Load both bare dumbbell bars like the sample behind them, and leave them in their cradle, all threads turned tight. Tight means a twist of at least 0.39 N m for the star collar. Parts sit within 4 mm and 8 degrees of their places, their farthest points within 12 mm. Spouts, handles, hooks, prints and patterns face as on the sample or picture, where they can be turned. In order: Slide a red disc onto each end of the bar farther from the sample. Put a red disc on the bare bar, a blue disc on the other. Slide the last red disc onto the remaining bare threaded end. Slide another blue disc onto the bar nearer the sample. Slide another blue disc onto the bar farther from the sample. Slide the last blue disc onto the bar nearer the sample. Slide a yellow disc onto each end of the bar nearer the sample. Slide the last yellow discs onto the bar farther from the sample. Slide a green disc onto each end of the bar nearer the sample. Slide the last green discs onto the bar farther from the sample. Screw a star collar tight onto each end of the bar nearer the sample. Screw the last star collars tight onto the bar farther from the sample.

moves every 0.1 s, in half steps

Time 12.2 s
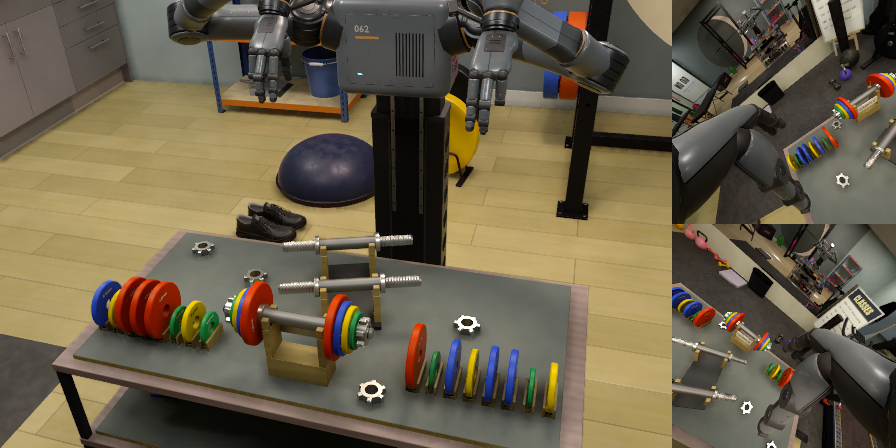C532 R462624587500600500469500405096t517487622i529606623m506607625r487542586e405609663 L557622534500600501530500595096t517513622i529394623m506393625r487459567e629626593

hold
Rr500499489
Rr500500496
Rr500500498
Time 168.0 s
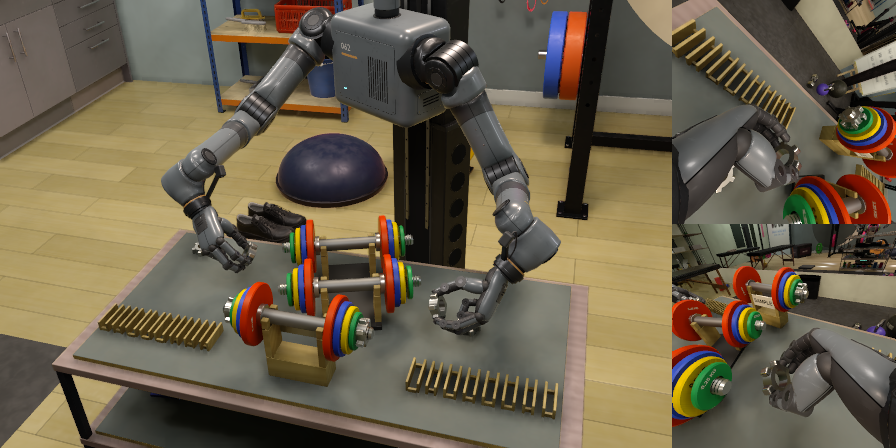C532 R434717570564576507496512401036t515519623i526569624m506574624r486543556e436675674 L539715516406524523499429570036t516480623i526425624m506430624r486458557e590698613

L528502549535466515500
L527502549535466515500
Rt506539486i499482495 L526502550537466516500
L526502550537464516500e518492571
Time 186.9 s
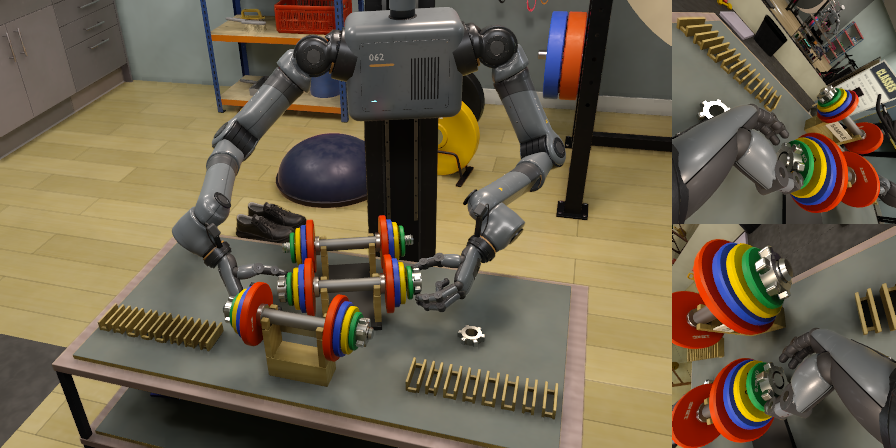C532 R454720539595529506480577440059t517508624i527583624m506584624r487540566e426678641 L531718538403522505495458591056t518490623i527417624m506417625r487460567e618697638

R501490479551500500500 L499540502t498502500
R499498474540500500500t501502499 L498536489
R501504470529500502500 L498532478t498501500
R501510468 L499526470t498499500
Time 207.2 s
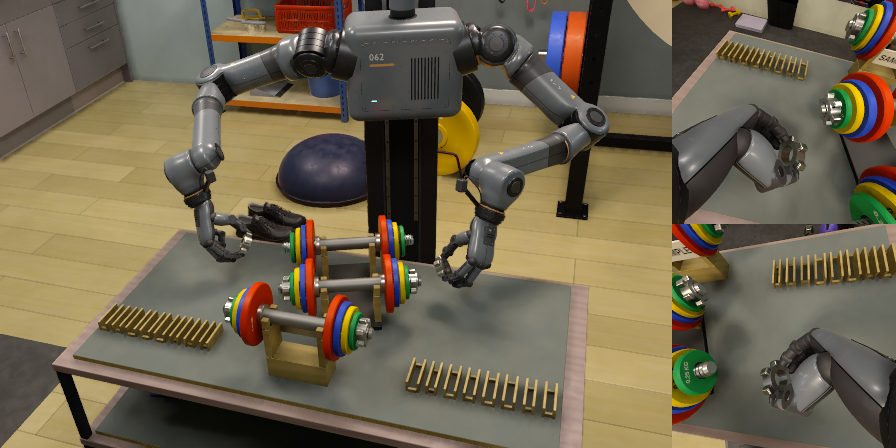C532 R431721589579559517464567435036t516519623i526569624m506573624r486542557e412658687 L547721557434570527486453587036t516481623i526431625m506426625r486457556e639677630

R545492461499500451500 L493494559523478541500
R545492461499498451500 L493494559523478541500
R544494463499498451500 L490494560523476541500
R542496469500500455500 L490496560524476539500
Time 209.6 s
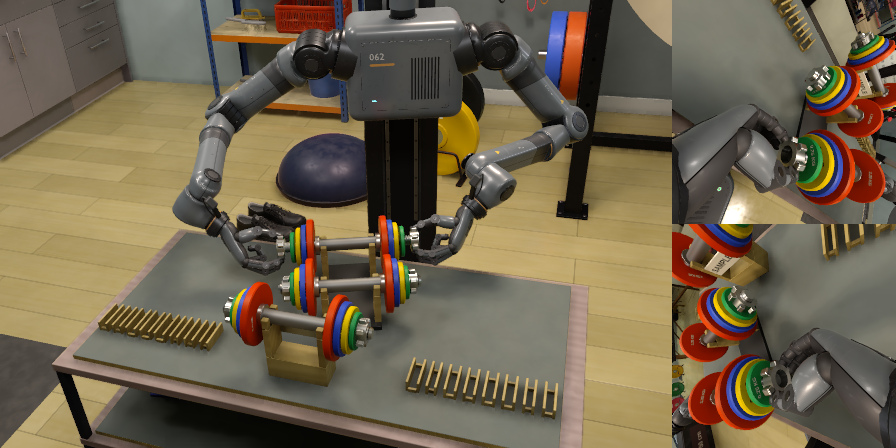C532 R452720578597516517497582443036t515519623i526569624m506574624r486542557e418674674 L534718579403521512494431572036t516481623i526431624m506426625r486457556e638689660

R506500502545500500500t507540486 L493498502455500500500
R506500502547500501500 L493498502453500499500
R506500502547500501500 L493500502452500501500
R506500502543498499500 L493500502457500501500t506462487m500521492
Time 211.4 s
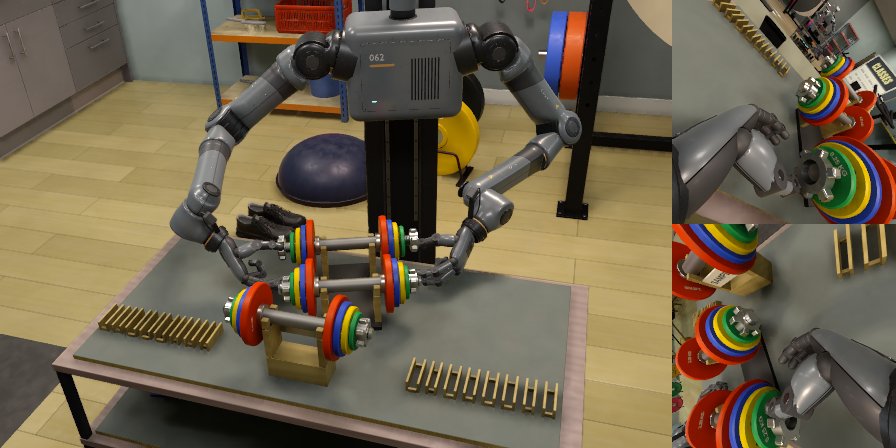C532 R453723564597518516497576435059t517507623i527581624m506584624r487541561e420678662 L533728571403523505495461592060t515493623i527417624m506416625r487459561e635692661

R499522491427502500500t502503500r500499505 L498484459504500500500t500496501r500501505e500494455
R498524512446502501500 L499468468t502496501i500502500r500501504
R501528526468502501500t497502500r500500502 L498458476t504498501
R503520537483500500500t496499500 L497454492t505501500i500501500r500500501
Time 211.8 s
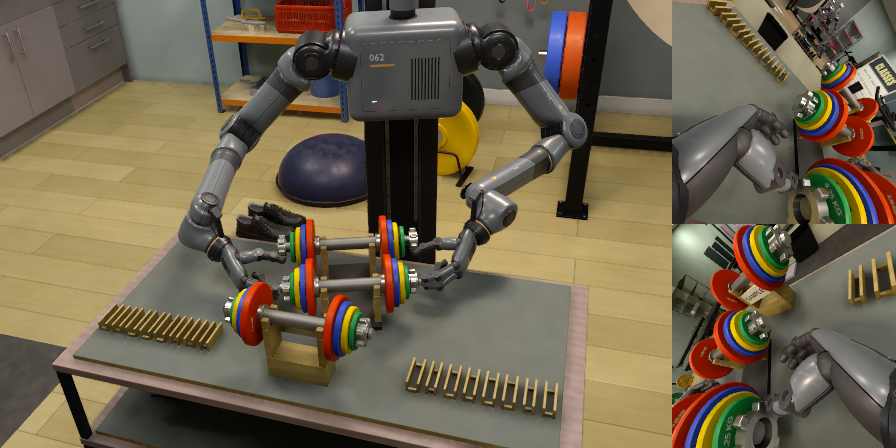C532 R453728565597524507496543410054t520513623i527583624m506583624r487540566e427686669 L533723563403523505495459591054t514487624i527417624m506417625r487460566e635691653

R503508548 L498454510
R503492548t498495500 L498460527t503502500
R505480544 L499468538
R504466534t500493500 L498486546t501503500
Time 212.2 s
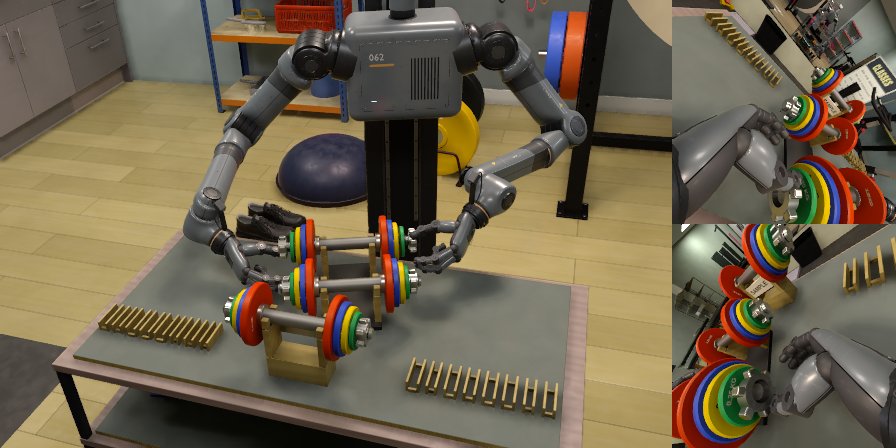C532 R453728574597524506496541409054t514513623i527583624m506583624r487540566e427685679 L533714568403523505495459591054t518487624i527417624m506417625r487460566e636691657

R502458522t502494500 L499502549t500503500
R502456505t503496500 L501518543t500503500
R504458491 L500532534t499503500
R502464477t502499500 L499542521
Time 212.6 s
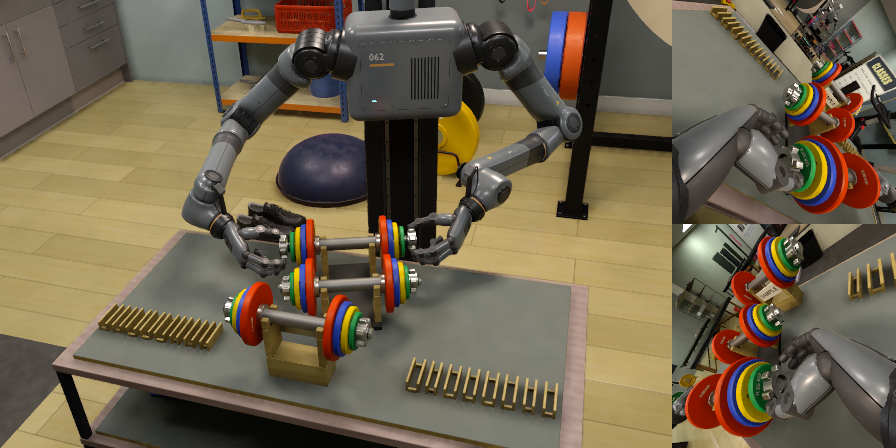C532 R454718576597524506496541409059t516508623i527583624m506583624r487540566e425682682 L532717577403523505495459591055t519489624i527417624m506417625r487460566e636691666

R502472467 L498548506t498503500
R502486460t502501500 L498546489t497502500
R502500456t502502500 L499538474
R501514458t502502501 L500526461
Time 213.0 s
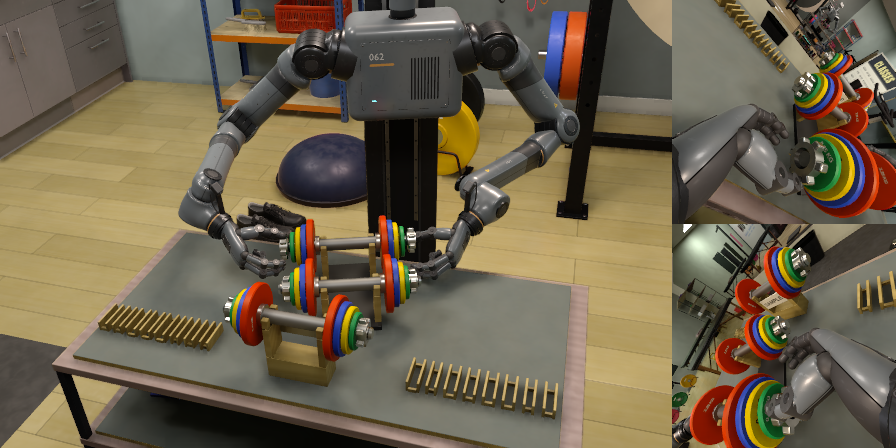C532 R454715568597524507496541409059t517507623i527583624m506583624r487540566e424683675 L532726575403523505495459591059t517492624i527417624m506417625r487460566e634693664

R501526464t502503501 L501512453t498498500
R500536477t501504501 L499494452
R502542488 L497478458t501496500
R501542503t499504500 L497464469t503497500
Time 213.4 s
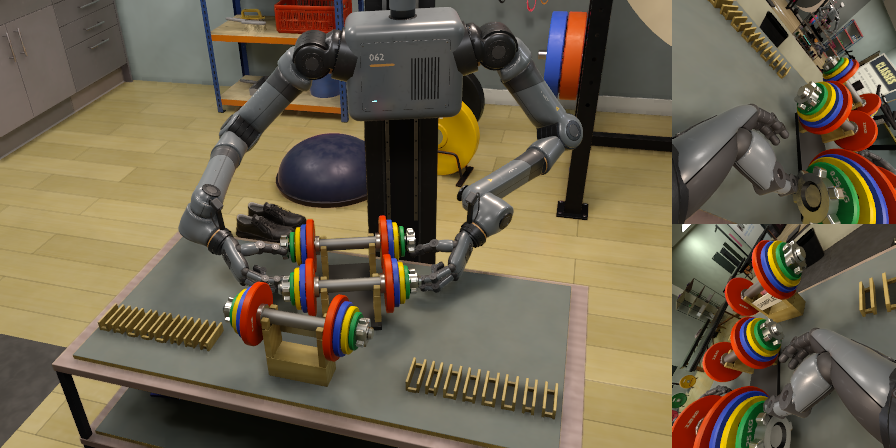C532 R455722562597524507496541409057t519509624i527583624m506583624r487540566e426685668 L532727565403523505495459591056t512489623i527417624m506417625r487460566e633692655

R500540517 L498454482t505499500e508490479
R501532532t498503499 L498452499t505501500
R502520541 L498456516t504502500
R502504546t498498499e495492541 L499464532t503503500
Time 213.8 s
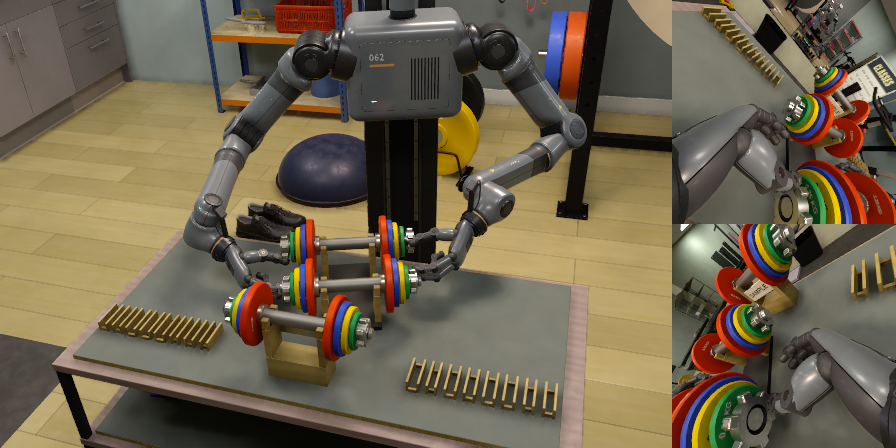C532 R455729568597524507496541409050t517516623i527583624m506583624r487540566e428687672 L531717564403523505495459591053t517487623i527417624m506417625r487460566e635691654

R502490546t499495500 L498474540
R502476539t500493500 L498490546t500503500
R503466531t501493500 L497506548t499503500
R503456516t503494500 L499524542
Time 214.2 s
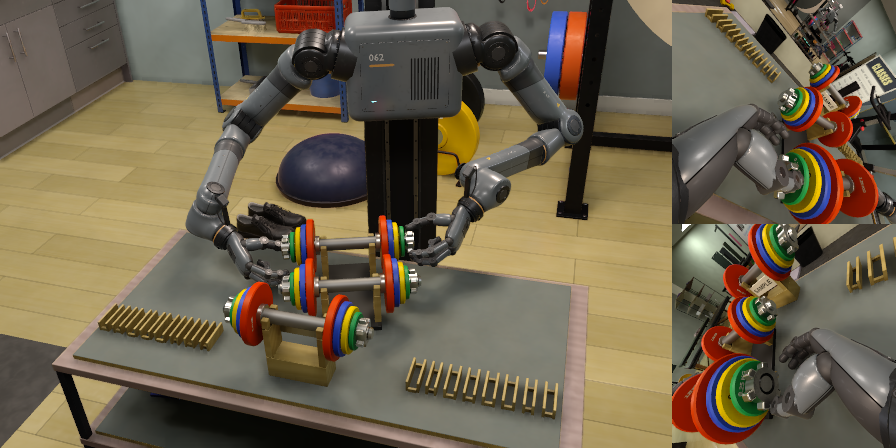C532 R455725576597524506496541409055t514511623i527583624m506583624r487540566e426684682 L531714574403523505495459591055t519489623i527417624m506417625r487460566e635692662

R503454503 L499536532t498503500
R502460488t503498500 L501546515
R501466475t503499500 L500546500t497502500
R501474462t502500501 L500544483
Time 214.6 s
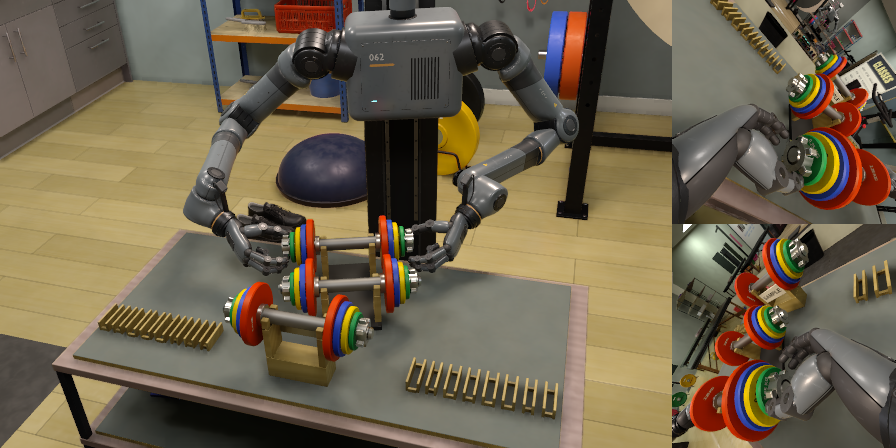C532 R455716574597524506496541409058t517508623i527583624m506583624r487540566e424682681 L531723578403523505495459591058t518491623i527417624m506417625r487460566e634693666

R503486458 L499536468
R502502456 L499522457
R503516458t501502500 L501506453t499498500
R502530467t501504500 L500488455t500497501
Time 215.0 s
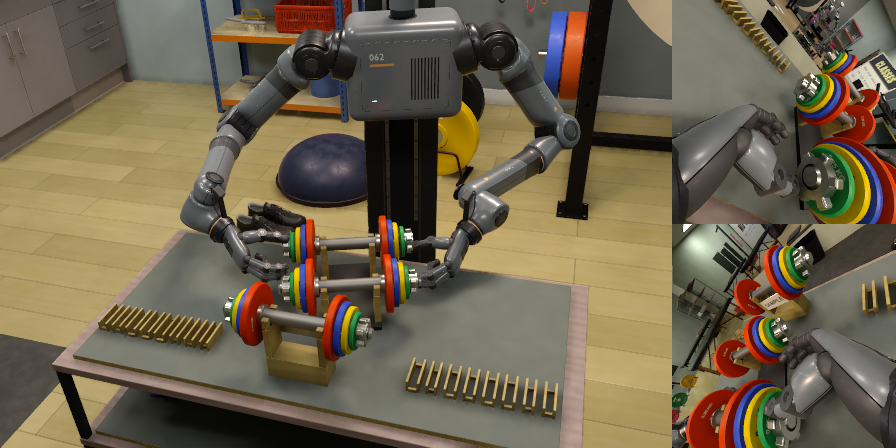C532 R456716565597524507496541409060t517507624i527583624m506583624r487540566e424683673 L530728569403523505495459591059t514493623i527417624m506417625r487460566e633693658

R502538477 L498472459t502496501
R501542492t501505500 L498460471
R499544508t500504500 L496454488t504500500
R500538523t499504500 L495454507t504501500
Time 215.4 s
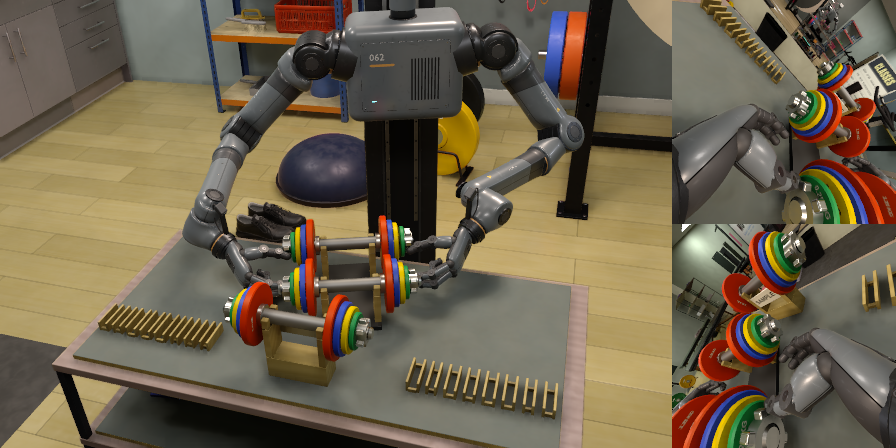C532 R456725563597524507496541409056t519511624i527583624m506583624r487540566e427686669 L530721563403523505495459591054t515487624i527417624m506417625r487460566e633692653

R500530534t498502500 L497456520e510494512
R502516541 L498468533t503503500e510496523
R504502546t498497499 L498480544
R505486544t499495500 L499496549t501503500
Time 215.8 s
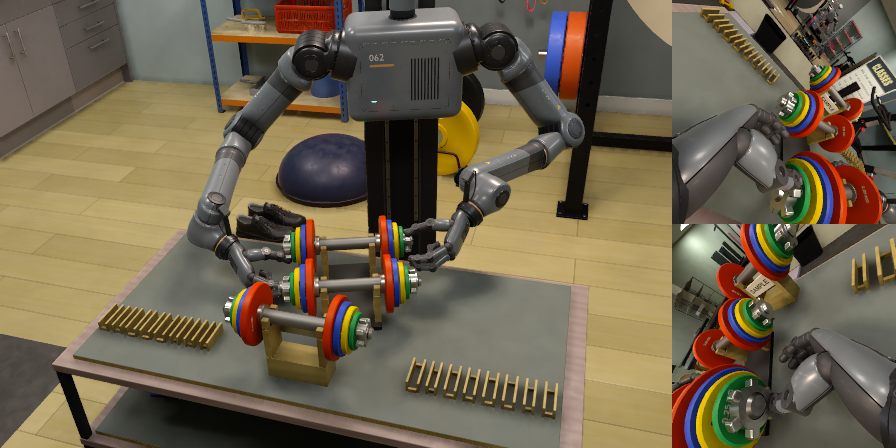C532 R456729571597524507496541409050t516516624i527583624m506583624r487540566e428686676 L530714569403523505495459591054t519488624i527417624m506417625r487460566e635692658

R502474539t500494500 L498510546
R501468526t502493500 L499522536t499503499
R501466513t503494500e488480519 L499528525t498503499
R502474505 L500526513t497503499
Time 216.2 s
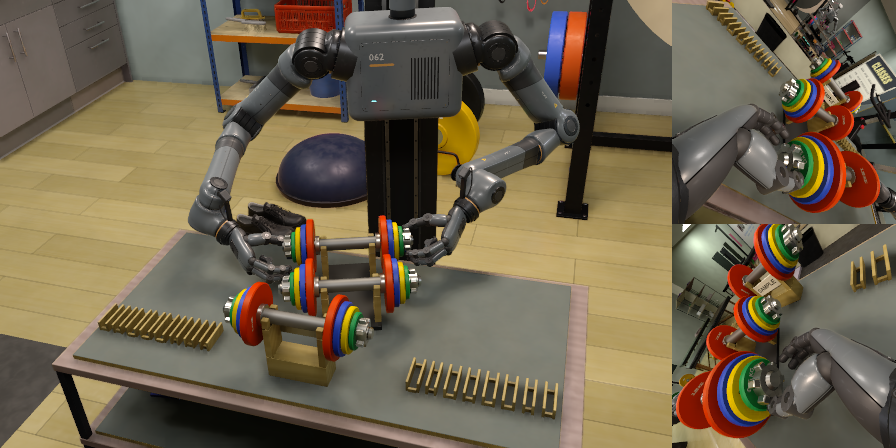C532 R457723577597524506496541409056t516510623i527583624m506583624r487540566e426683683 L529718577403523505495459591056t519489623i527417624m506417625r487460566e634693665

R502484501t502497500 L500518504
R501492498 L501510503t497501500
Rt502499500
hold
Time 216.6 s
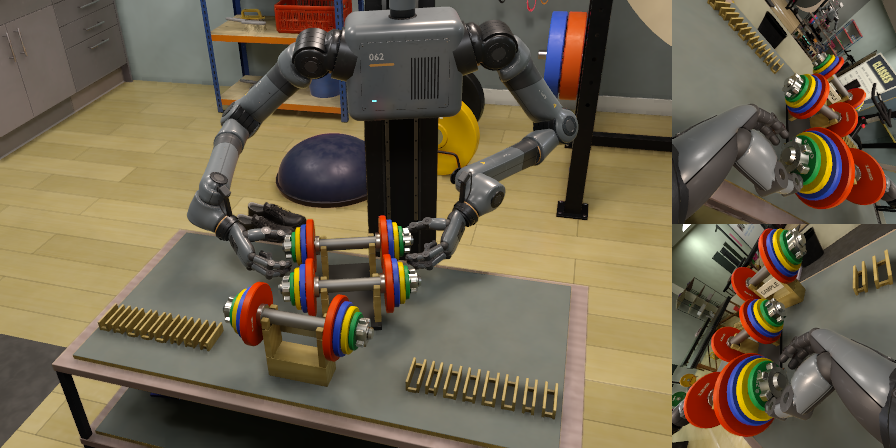C532 R457721577597524507496541409058t517508623i527583624m506583624r487540566e425682683 L529720578403523505495459591058t517491623i527417624m506417625r487460566e634693666

Rt501500500
Rt501501500 Lt498500501
R500492500 L500506500t499499501
R501484498 L500514500
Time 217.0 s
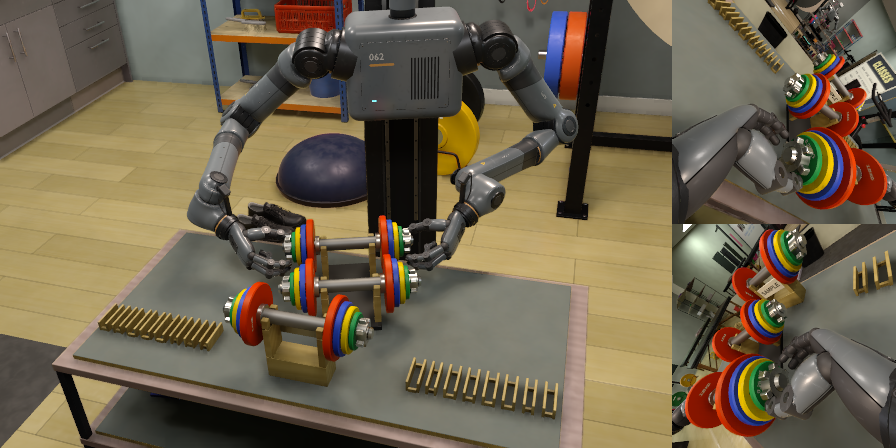C532 R457720577597524506496541409057t517509623i527583624m506583624r487540566e425682683 L529721578403523505495459591057t516491624i527417624m506417625r487460566e633693666

R502478490t500501500 L498524495
R501472481 L498530489t499499500
R501476470 L499530480
R501484462 L500526472
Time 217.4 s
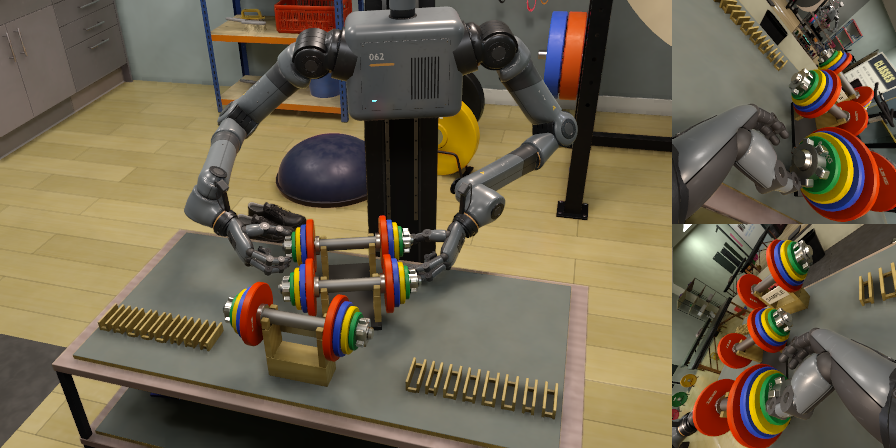C532 R457715572597524507496541409057t516509623i527583624m506583624r487540566e424681680 L529727575403523505495459591057t516491624i527417624m506417625r487460566e632694663

R501498458t501501501 L499516463
R501510458 L498504459t500498499
R503522463t502503500 L499494463t501497499
R502532471t502505500 L501488470
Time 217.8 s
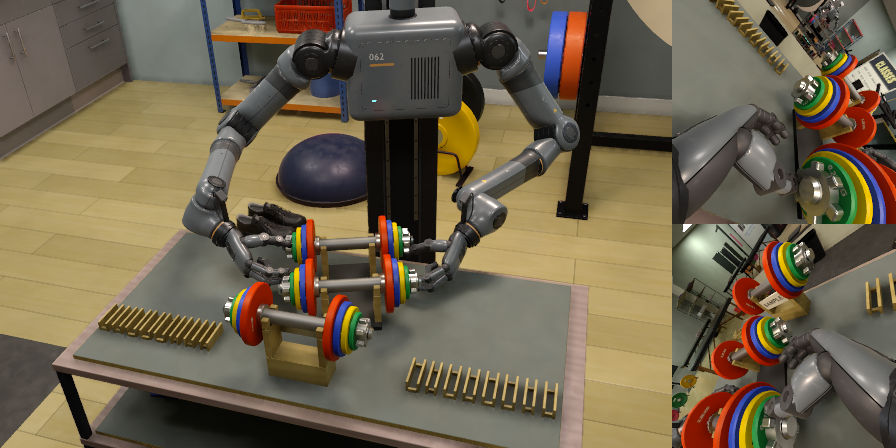C532 R457718563597524507496541409059t518508624i527583624m506583624r487540566e424683672 L529728567403523505495459591056t514489623i527417624m506417625r487460566e632694656

R503536486 L499486480t503498500
R503534497t500505500 L502488490t503500500
R503526503t499505500 L510492497t504500500
R500516504t498504500 L518496498503500499500
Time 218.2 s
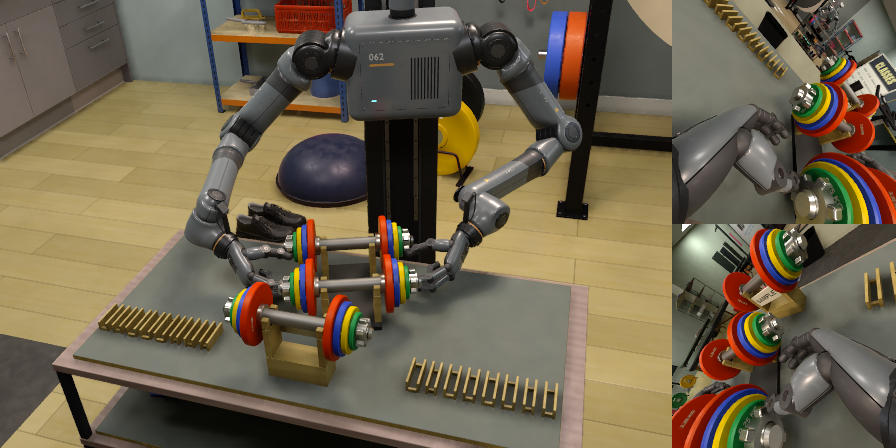C532 R457724563597524507497541409055t519512624i527583624m506583624r487540566e426685669 L530726565403523505495459591054t517487623i527417624m506417625r487460566e632693654

R492508503 L522500498515500499500t503502501
R484502503t498501500 L519500494528500500500
R479494499502500501500t498499500 L510500495542500501500
R481486495 L503496499553500501500t499500500e523462445
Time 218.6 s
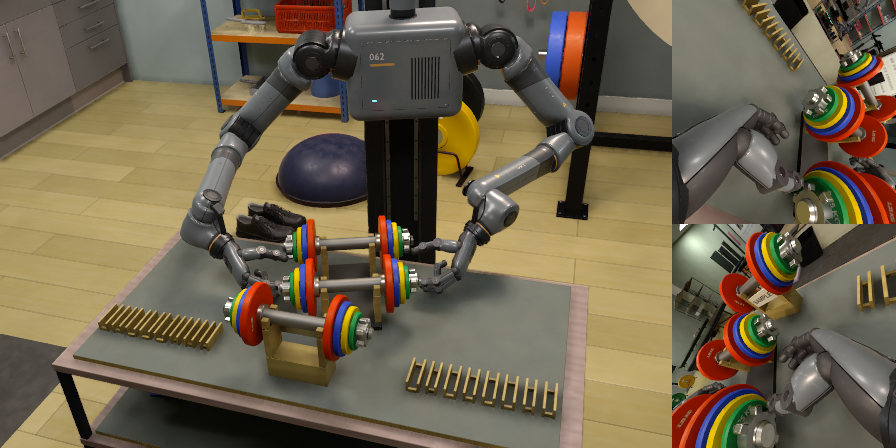C532 R454724563597524507496542409053t517513624i527583624m506583624r487540566e426685668 L533726564403520511496438578056t519489624i527417624m506417625r487460566e637688648

R488472498504500500500t499497499 L500494504558500500500
R495460509508500501500 L503492510560502499500
R500460523508500501500t500498500 L503488514560502499500
R501468537509500499500 L502486518558500500500
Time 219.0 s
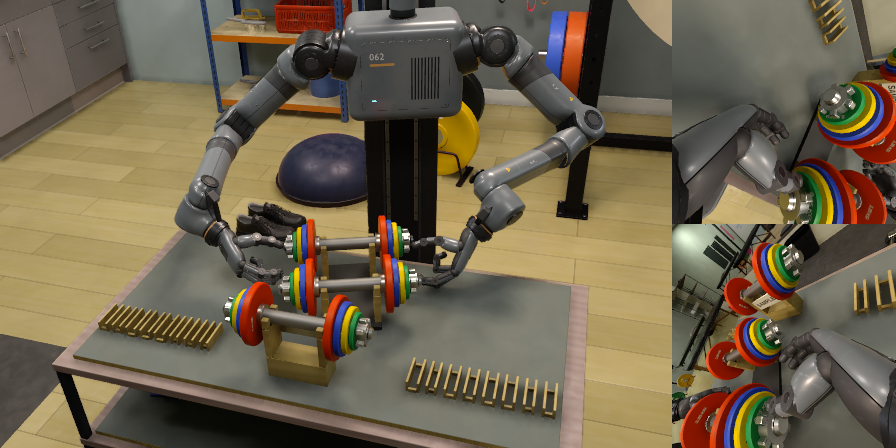C532 R453716566597524508496547412056t516511623i527583624m506583624r487540566e423681671 L533723567403513519496410543056t517489624i527417624m506417625r487460566e640681637

R499484547509500499500 L500488523558500500500
R499500549509500499500 L498486527558502500500
R499518547509500499500e495486537 L499486532558502500500
R502528541509498499500 L500488534558502500500
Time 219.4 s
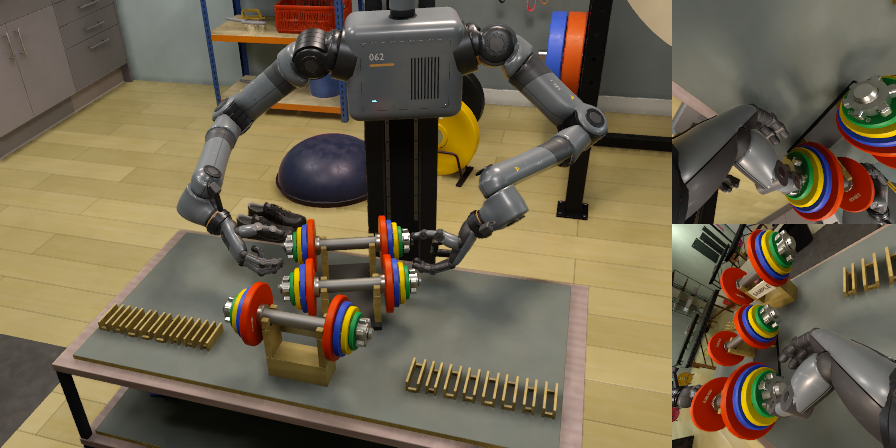C532 R453718576597523509495553415056t516510624i527583624m506583624r487540566e421678680 L533720574403503523497400500056t517489624i527417624m506417625r487460566e639678632

R508522524 L499488536558502500500
R516512508 L499488536556502500500
R519504501 L493494525539500500500
R517500500 L486498510517500500500
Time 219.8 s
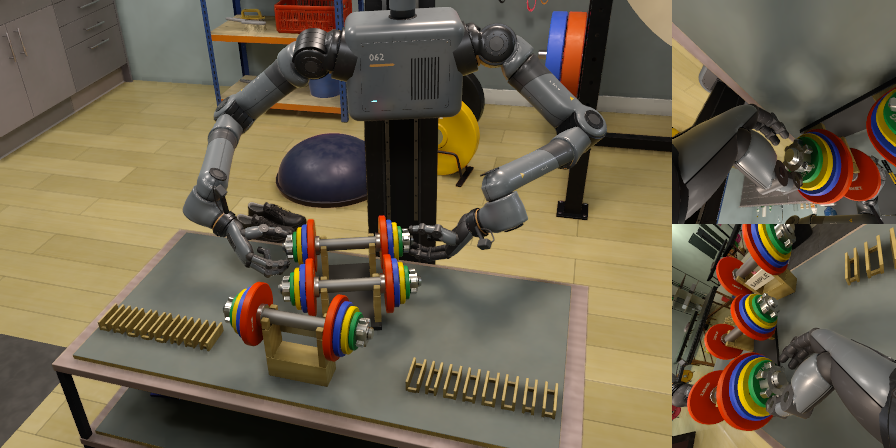C532 R456720578597523510496554416056t516510624i527583624m506583624r487540566e421678682 L532718580403495522497406466056t517489624i527417624m506417625r487460566e637678629

R511500500 L482500504
R504500500t501500500 L483500500
L489500500
hold
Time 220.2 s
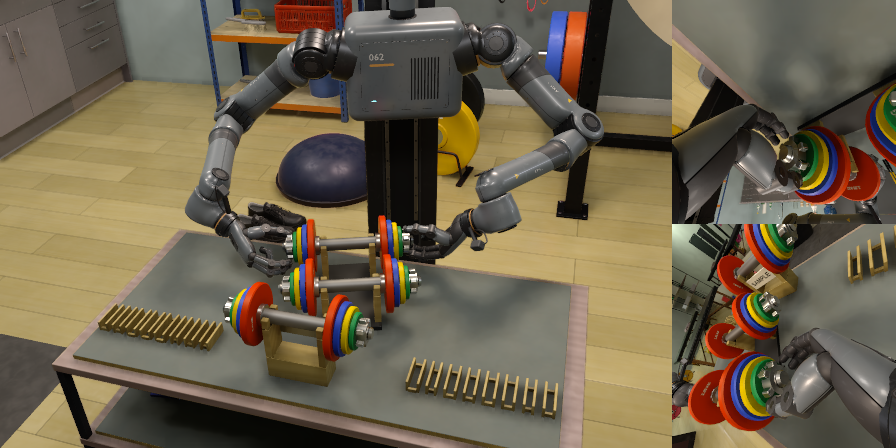C532 R457720578597523510496554416057t516510624i527583624m506583624r487540566e422678682 L529718580403495523497406466056t517489624i527417624m506417625r487460566e635679628

Rt501501500
hold
Rt501500500i500497500m500497500 L500500500502500501500t499497500i500503500m500503500
R499498502491502501500i499491500m500492500 L501498498506500500500t499492500i499508500m500508500
R499498504480502501500i499488500m500488500 L500496496511500500500t500488500i499512500m500512500
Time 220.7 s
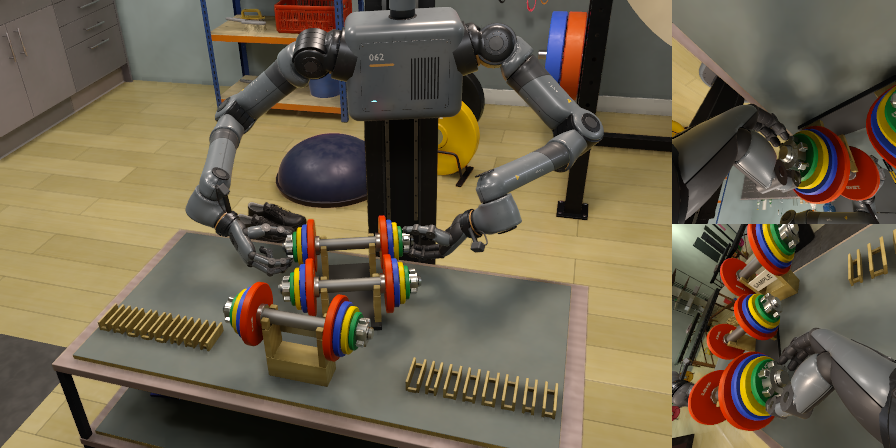C532 R457720578597523509496550413051t517510624i526577624m506578624r487540566e422679683 L529717580403494523497407463045t516484624i526423625m506422625r487460566e635679627

R500496504474500501500i499488500m500488500 Lt500489500i499512500m500512500
R500496504477500500500t500504500i500500501m500499500 Li500503500m500501500
R500496504485500499500t501517498i500497499m500495497r500500498 L500496500502500501500t501487497i500504499m500508497r500500499
Rt502531494i499490497m500487495r500500497 Lt503472492i499511497m500515494r500500497
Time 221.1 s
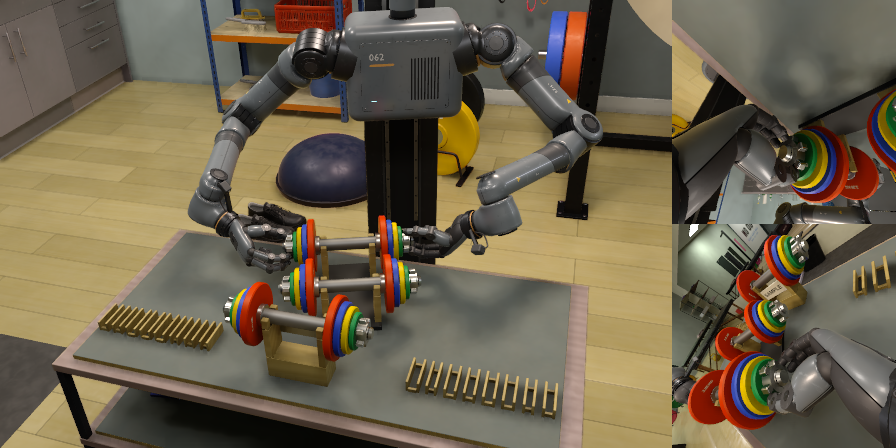C532 R457720579597525505495537407039t517519623i526573625m506576625r487540565e426682686 L529717580403493523497409460038t516479624i526427625m506423625r487460566e634679627

Rt503538489i499483495m500481493r500500497 Lt504468489i499516496m500520493
Rt503533489m500481493r500500497 L500500500t503475493i499512497m500517495r500500497
Rt504536487i498479494m500475492r500500497 Lr500500497
Rt504536487i498478494r500500497 Lm500516495r500500497
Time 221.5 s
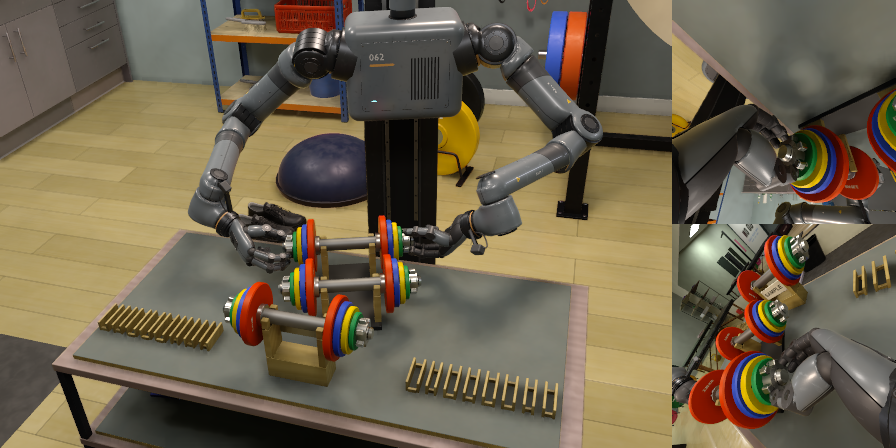C532 R457720579597525505495537407036t517522623i526572624m506576625r487540561e426682686 L529717580403493523497409460037t517479623i526428624m506423625r487460562e634679627

Rr500500497 Lr500500497
Rm500475491 Lt503471491i499514497m500518494r500500497
R501498503511498500500r500501498 L500500500489500500500t504466488i499517496m500521493
R501498503530498499500 L500500500475500499500t504464486i499518495m500522492r500499498
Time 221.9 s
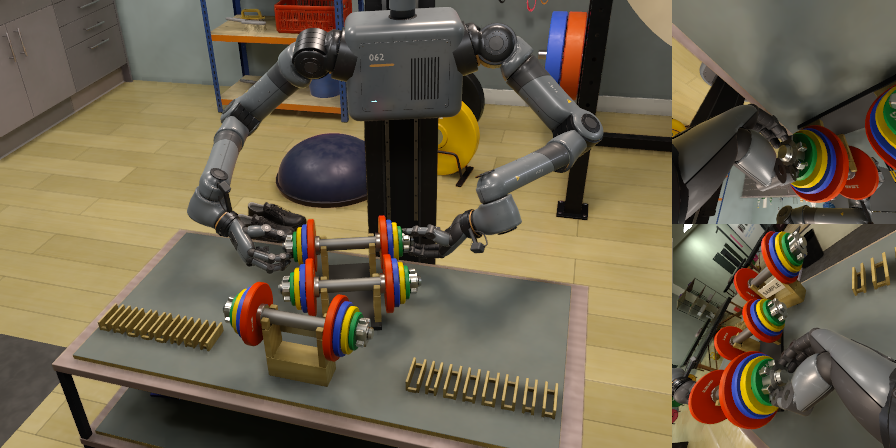C532 R457720579597524507496543410036t516521623i526571624m506576625r487541558e425681686 L529717580403495523497406465036t516478623i526428624m506423625r487460558e635679627

R501498503545500500500 L500500500466500500500
R504498501551500502500t505537486r500501499 L500500500461500500500t504467488i499516495m500520493r500499499
R502498501551498500500 L502500501461500500500t504471490i499514496m500518494r500499499
R502498501551498500500 L502498501462500499500t504470490m500519494r500499499
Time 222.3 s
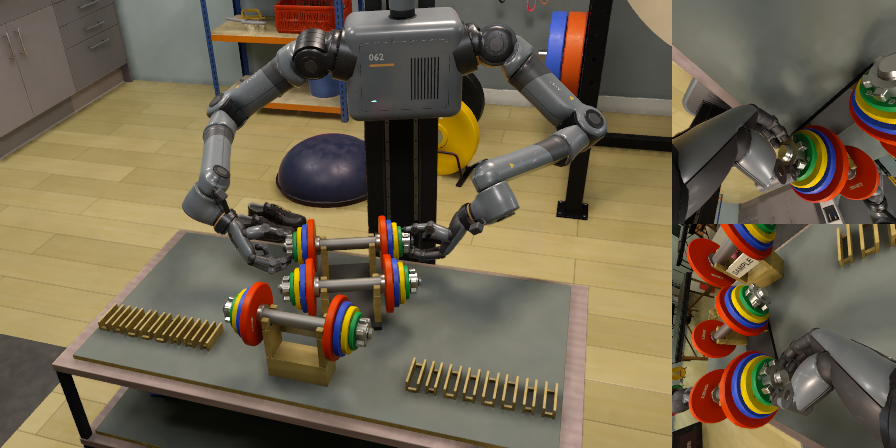C532 R457719579597519515496573432036t516521623i526571624m506576625r487542557e418674679 L529717580403502524497400493036t517479623i526428624m506424624r487458557e638678631

R502498501551500500500 L502500501462500499500t503473492i499512497m500517495r500499499
R502498501549500501500 L502500501461500500500t503470490i499514496m500518494
R502498501549498501500 L502500501463498501500t504466488i499516496m500520493
R502498501551498500500t505533489i498481495m500477492r500501499 L502500501461498500500t503464487i499518496m500521493
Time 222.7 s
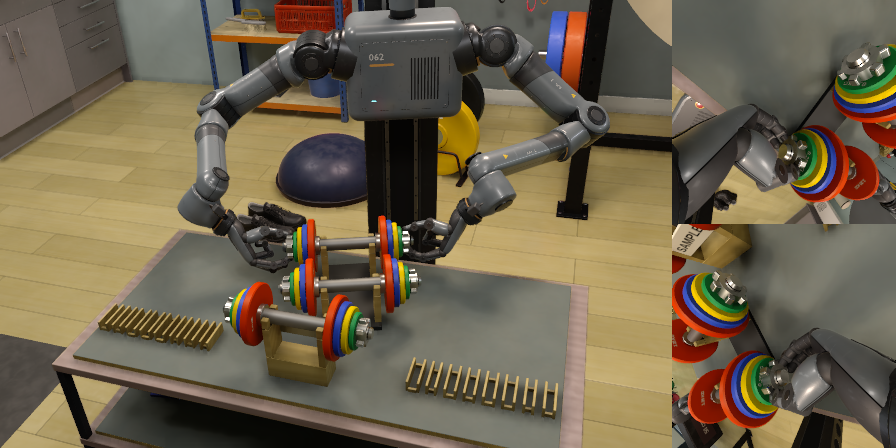C532 R457719579597513521495593464036t516521623i526571624m506576625r487542557e414669669 L529718580403508522497402521036t519479623i526428624m506424624r486457556e641678636

R503498499551500500500t506537486i498479494m500475491 L501500498460500500500t501464487i499518495
R502498501549500501500 L501500498460500500500
R502498501539498500500 L501498498468500499500t498464487
R501498503520498499500
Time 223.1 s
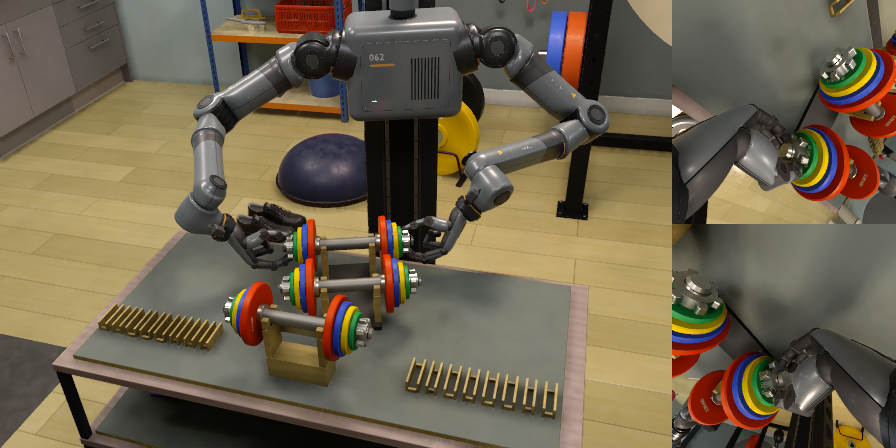C532 R457719578597507523495600493036t512521623i526571625m506576625r486543556e414667658 L529718580403513520497409542036t524479623i526427624m506425625r486457556e643679642

hold
Rt512536487i498481494m500475491 Lt494464487m500519493
Rt513535488
R500498504511498498500t513534489i498481495 L500498496487498500500t493464487
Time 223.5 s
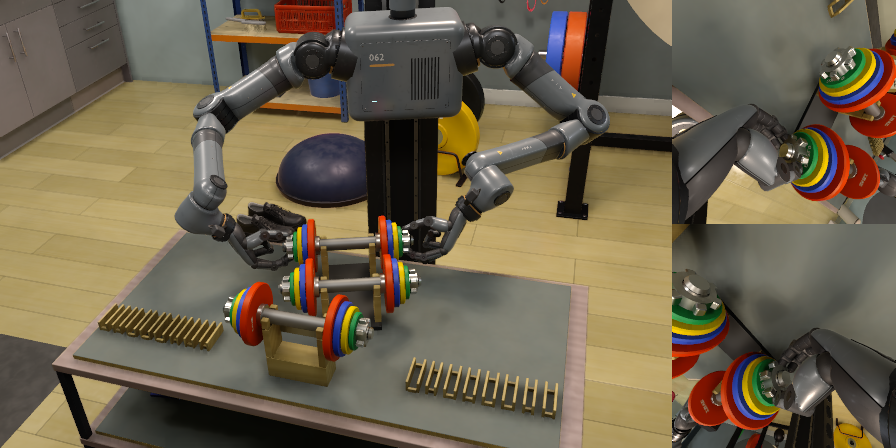C532 R457719579597507523494600494036t512521623i526571624m506576625r486543556e414667658 L529718580403513520497409542036t524479623i526427624m506425625r486457556e643679642

R500498504522498498500 L500498496479498499500
R500498504530498499500 L500498496473500498500t491464487
R500498504535498498500t514533489i498482495m500476492 L500498496470500499500
R500498504530498499500 L499496497473498498500e500506517
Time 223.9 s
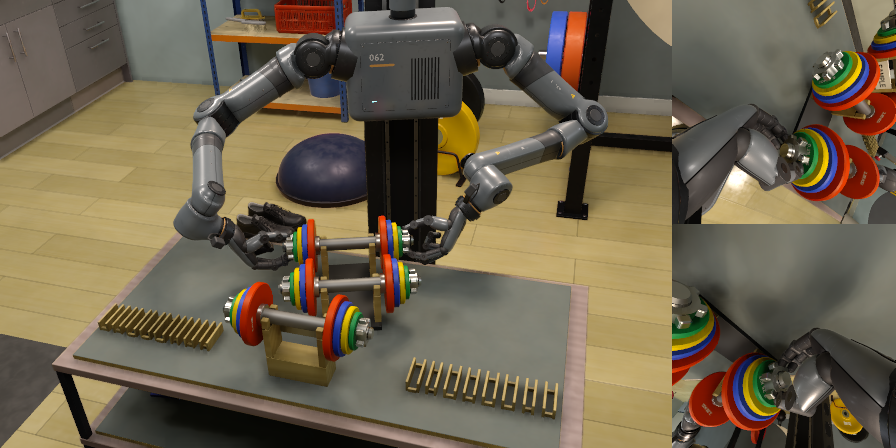C532 R457719578597503523494599511036t509521623i526570625m506577625r486543556e415667654 L529718580403514518497415553036t525479623i526427624m506426624r486457556e643680645

Rt518533489i498483495 Lt489464486i499518495m500518493
R502496507512496496500t520533489 Lt487464486i499519495
Rt521533489 L498496495
Rt521533489 Lt485464486i499518495
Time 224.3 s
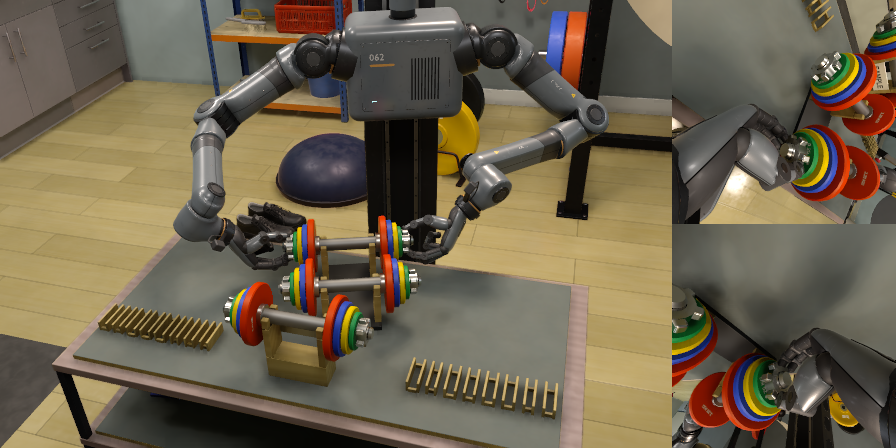C532 R457719578597503523494599513036t508521623i526570624m506577625r486543556e415667652 L529718580403515517496416554035t525479623i526427624m506426624r486457556e644680645

R501496509506496496500t512517497i499492498m500488497 L498496495492500499500t493480495i500509498m500509497
R502496507501496496500t499500500i500499500m500499500 L498496495496500499500t501500500i500500501m500501500
R502496507499496497500t499499500i500501500m500501500 L498496495500500500500t500501500i500499500m500499500
R500498506494496498500t499498500i500501500m500501500 L498496495503500499500t500501500i500498500m500498500
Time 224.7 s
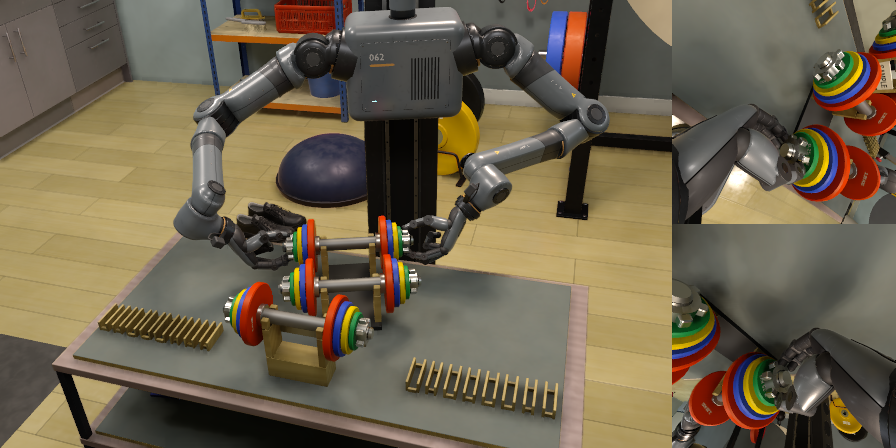C532 R457718578597504524494599508040t508520623i526572625m506580626r486543556e415667653 L529718580403515518496414551039t526481623i526426625m506425625r486457556e644679644

R502500507493498497500t500497500i500502500 L498496495506500500500t499502500m500498500
R502500507490498498500t500497500i500502500m500501500 L500496496509500499500t500502500i500497500m500497500
R494500504492498499500t504491500i501509500m500506499r500499504 L506496496509500499500t496510500i501491499m500492499r500501504
R483500504t506488501i502516500m500513499r500499505 L518498496t494514500i502484499m500485499r500501505
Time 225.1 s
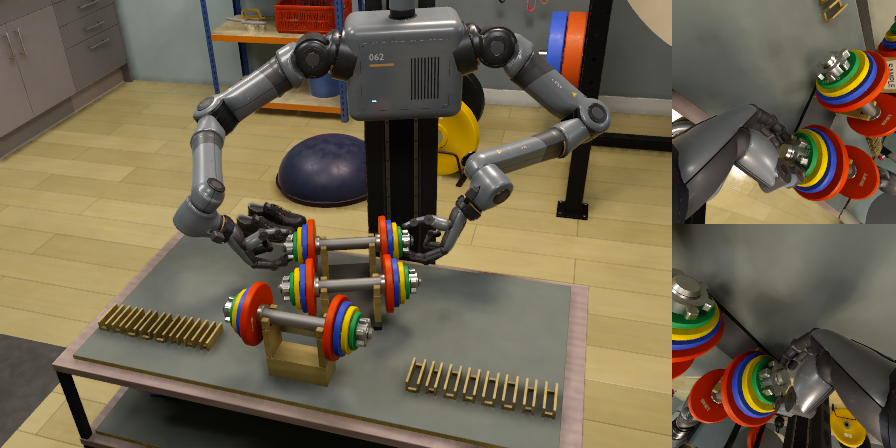C532 R456718579597504524495600502051t510514623i526578625m506584625r487542559e414667655 L530718580403514519496411545051t524487623i527420624m506418625r487458558e644678642

R469500503t506489501i502519500m500512499r500499505 L533498497t493510500i502483499m500488499r500500506
R455496500t505494500i501513499m500504499r500499505 L544496502i501491500m500497500r500501505
R443484498498500499500t503498500i500501500m500498500r500499505 L555484502t497501500i500501500r500501505
R435468497t502500500i500495500m500495500r500499504 L568468502i500505501
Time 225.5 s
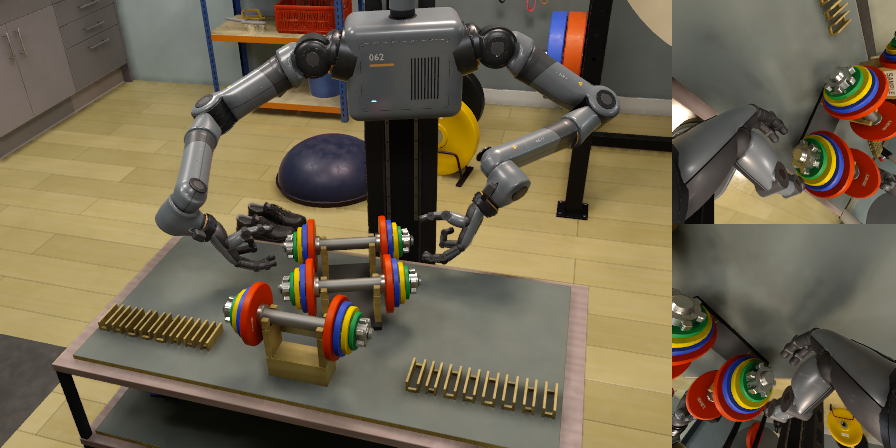C532 R445716579597504524495600502069t516505623i528592624m506590624r487541565e413666655 L541715580403514519496411545067t518494623i528410624m506412624r487459565e649672645

R430456497 L574456502r500501502
R428454498 L572456502
R440462501 L559462501
R460474500 L538474501
